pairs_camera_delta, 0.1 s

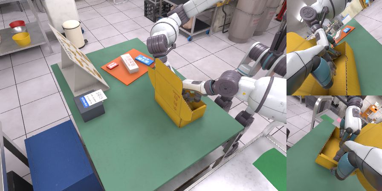R 126 -28 975, -5 60 80, 45 73 -52, 4, tips 22 40 151, 28 63 152, 7 65 151. L 189 29 894, -27 68 68, 77 57 -27, 0, tips 30 -55 100, 24 -70 156, 8 -55 93. Base. Camera 731, -1 -69 -72

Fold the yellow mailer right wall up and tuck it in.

R: position x=+1 y=+5 z=+7 rotation rx=-0.1 ry=+0.0 rz=-0.2 grip=-4 thumb thumb_x=+3 thumb_y=+26 thumb_z=-8 index index_x=+0 index_y=-14 index_z=-6 middle middle_x=+0 middle_y=-4 middle_z=-1 | L: position x=+3 y=-44 z=-13 rotation rx=-0.1 ry=-4.8 rz=-1.0 thumb thumb_x=+0 thumb_y=+0 thumb_z=+0 index index_x=+1 index_y=+9 index_z=-2 middle middle_x=+0 middle_y=+0 middle_z=+0 | base forward=+0 left=+0 turn_left=+0.0
